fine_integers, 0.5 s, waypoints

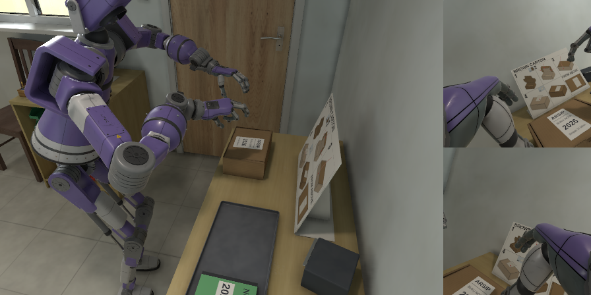R 489 -39 239, 49 38 -79, 85 1 53, 80, tips 15 -1 124, 24 94 125, 7 94 125, -10 40 66. L 501 208 218, 36 -42 -83, -81 29 -50, 80, tips 15 0 125, 21 -94 125, 4 -94 125, -12 -95 122. Base. Camera 462 -975 774, -1 82 -57, 100 1 0
48867,-3888,23923,18917,21388,9690,7967,1497,-59,12423,2373,9410,12536,657,9406,12542,-1000,3995,6581,50085,20770,21811,-15950,24604,-8755,7956,1521,43,12456,2096,-9413,12522,383,-9414,12520,-1235,-9489,12155,0,0,0

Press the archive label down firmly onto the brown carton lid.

48855,-3949,24052,18939,21402,9654,8002,1520,-145,12431,2369,9429,12533,653,9425,12542,-1046,4013,6553,50042,21007,21844,-15915,24576,-8743,7979,1529,38,12461,2091,-9374,12515,388,-9379,12518,-1231,-9434,12149,-2,7,-1
